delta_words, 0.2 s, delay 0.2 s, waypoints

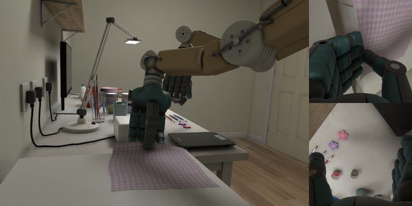R 128 115 1065, 0 100 0, -49 0 -87, 156, tips 0 -96 181, 43 93 184, 14 93 184, -14 93 184, -43 93 184. L -10 213 670, -3 86 -51, 18 -49 -85, 0, tips 0 14 181, 43 -6 184, 14 -6 184, -14 -6 184, -43 -6 184. Camera 276, 1 14 99, 100 -5 0

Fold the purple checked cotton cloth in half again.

R right 0 tipaway 0 L near 1 tipaway 0t500493497i500504498m500504498r500504498l500504498
